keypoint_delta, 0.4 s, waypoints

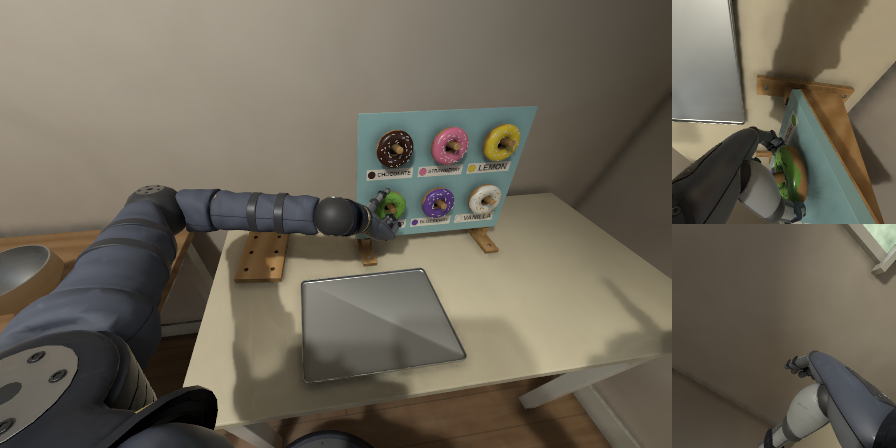R 563 61 128, 39 1 92, 92 3 -39, 96, tips 15 -12 123, 21 106 124, 4 106 125, -13 107 122, -28 104 102. L 133 377 477, 62 -4 79, -27 -95 16, 72, tips 15 -3 124, 24 -90 125, 6 -90 125, -10 -41 61, -21 -40 56. Head 24 42. Camera 533, 0 67 74, 100 0 0

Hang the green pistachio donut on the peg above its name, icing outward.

R499500500503500501502500499 L513489484482526515474498518t500496500i500502500m500503500r499499499l500500500 E499500
